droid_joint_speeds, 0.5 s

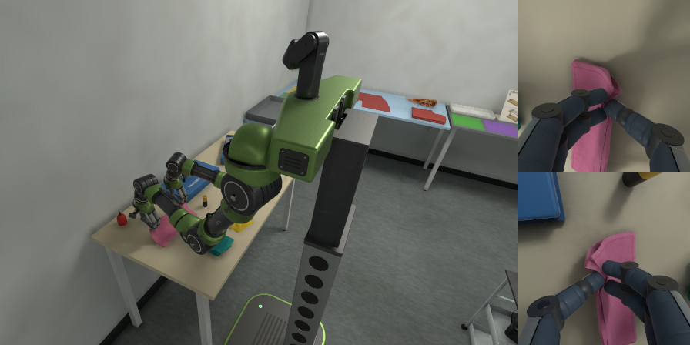R joints -13 26 79 -6 -81 -166, 615 -98 75, -27 0 -96, -96 2 27, 0, tips 0 -7 145, 12 7 146, -12 7 147. L joints -14 26 79 -6 -81 -166, 616 93 74, -27 0 -96, 96 1 -27, 0, tips 0 9 145, 12 -5 146, -12 -3 147. Torso joints 638. Base. Camera -159 750 1014, 33 -76 -56, -90 -43 6

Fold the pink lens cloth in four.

[0.03, 0.23, -0.52, 0.01, 0.25, 0.00, 1.00, 0.000, 0.000, 0.000, 0.000, 0.000, 0.000, 0.000, 0.000, 0.000, 0.03, 0.24, -0.53, 0.02, 0.24, -0.01, 1.00, 0.000, 0.000, 0.000, 0.000, 0.000, 0.000, 0.000, 0.000, 0.000, 0.000, 0.000, 0.000, 0.000]
